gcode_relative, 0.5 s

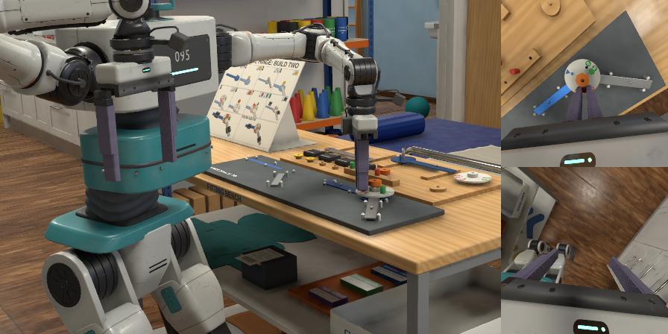R 303 -319 239, 0 0 -100, 0 -100 0, 128. L 388 333 51, 0 0 -100, 58 -81 0, 11. Base. Camera 1107 -1222 522, -53 81 -24, 84 54 -4

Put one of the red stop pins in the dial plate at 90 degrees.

T2 G91 G1 X0.1 Y0.1 Z-1.7 A0.3 B-0.1 C0.0 S26.3
